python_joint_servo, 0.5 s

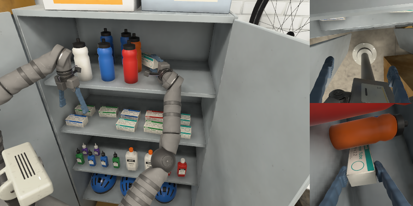R joints 112 20 -56 40 -91 56 -127, 788 -113 384, 73 69 0, 2 -2 100, 59. L joints 166 10 -143 65 -70 139 156, 425 143 248, 0 0 -100, 0 -100 0, 124. Camera -138 -512 772, 78 33 -54, 39 -92 1
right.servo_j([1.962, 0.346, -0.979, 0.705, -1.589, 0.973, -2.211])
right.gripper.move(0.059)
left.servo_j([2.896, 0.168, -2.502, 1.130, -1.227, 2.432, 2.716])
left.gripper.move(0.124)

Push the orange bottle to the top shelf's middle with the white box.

right.servo_j([1.978, 0.419, -1.014, 0.793, -1.627, 0.995, -2.109])
right.gripper.move(0.056)
